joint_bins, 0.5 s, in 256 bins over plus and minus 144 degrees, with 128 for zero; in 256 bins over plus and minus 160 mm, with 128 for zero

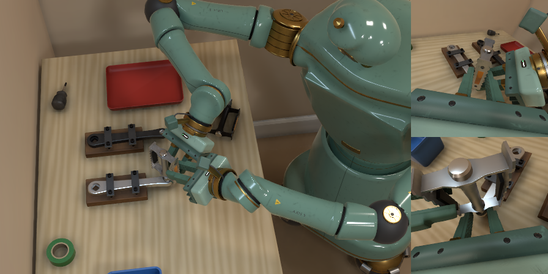R joints 137 60 -108 130 81 -88 106, 615 -255 846, 70 -5 -71, -7 -100 1, 27. L joints 111 2 -80 71 122 -41 -19, 627 -223 905, 8 -92 -38, -100 -9 0, 23. Torso joints 83. Camera 1229 377 2216, -44 -37 -81, -62 78 -2

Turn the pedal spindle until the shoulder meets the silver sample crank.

126 137 131 120 142 151 74 63 143 128 109 140 90 147 178 47 128
